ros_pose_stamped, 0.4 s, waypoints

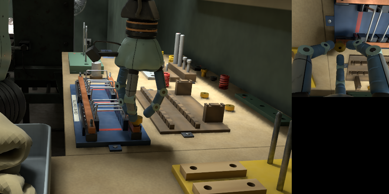R 284 -112 70, 0 0 -100, 47 88 0, 29, tips 0 -23 147, 19 11 147, -20 11 146. Base. Camera 131 -752 304, 25 92 -30, 97 -24 7
pose: {position: {x: 0.2840, y: -0.1121, z: 0.0702}, orientation: {x: 0.243, y: 0.970, z: 0.002, w: 0.000}}
gripper: {position: 0.0289}
thumb: {thumb_x: 0.0000, thumb_y: -0.0227, thumb_z: 0.1470}
index: {index_x: 0.0193, index_y: 0.0109, index_z: 0.1467}
middle: {middle_x: -0.0196, middle_y: 0.0110, middle_z: 0.1465}
base: {forward: 0.0000, left: 0.0000, turn_left: 0.000}

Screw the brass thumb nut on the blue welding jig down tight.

pose: {position: {x: 0.2841, y: -0.1121, z: 0.0626}, orientation: {x: -0.224, y: 0.975, z: -0.001, w: 0.000}}
index: {index_x: 0.0194, index_y: 0.0111, index_z: 0.1466}
middle: {middle_x: -0.0190, middle_y: 0.0110, middle_z: 0.1464}
base: {forward: -0.0002, left: 0.0002, turn_left: 0.000}
